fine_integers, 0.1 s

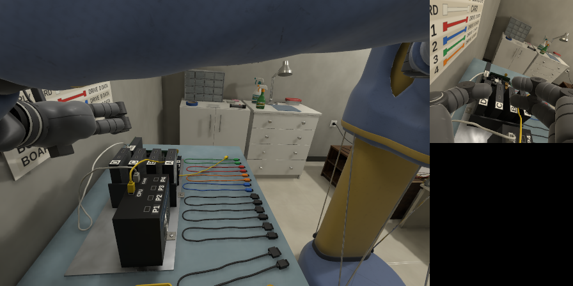R 199 -1112 1072, -94 7 -34, -5 95 32, 28, tips 0 -26 158, 15 24 160, -15 24 160. Base. Camera 622 -898 1231, -91 9 -41, 6 100 7
19925,-111218,107165,2610,-19124,-2828,2806,0,-2619,15838,1517,2438,16000,-1517,2436,15976,0,0,0

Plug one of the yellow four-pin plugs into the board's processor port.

19261,-111343,106962,2460,-20370,-2369,2844,0,-2631,15916,1517,2374,15990,-1517,2426,15985,2,1,-2
